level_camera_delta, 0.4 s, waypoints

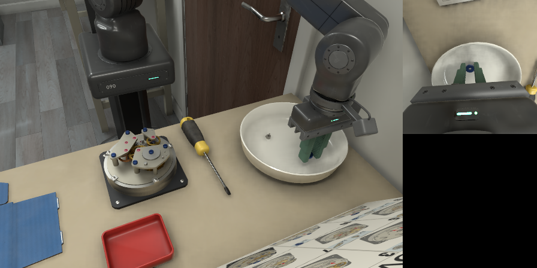R 219 450 422, 0 100 0, -93 0 -36, 19. Camera 485, 0 69 73, 100 -1 0

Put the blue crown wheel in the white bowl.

R500516501500500500481
